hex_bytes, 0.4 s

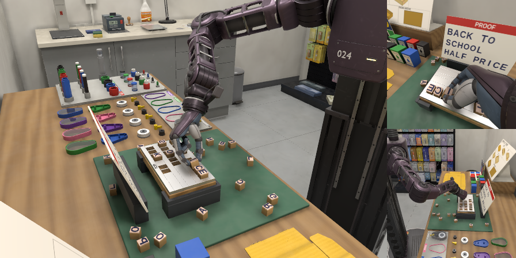R -1 398 609, 33 84 -43, -89 13 -43, 7, tips 13 26 104, 13 54 105, 6 38 52, -8 35 47, -18 35 43. Base. Camera 491, 0 46 89, 100 0 0

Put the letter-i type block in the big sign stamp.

81F7CA8685D0568704FFF800800800800800800800800800800800800800800800800800800
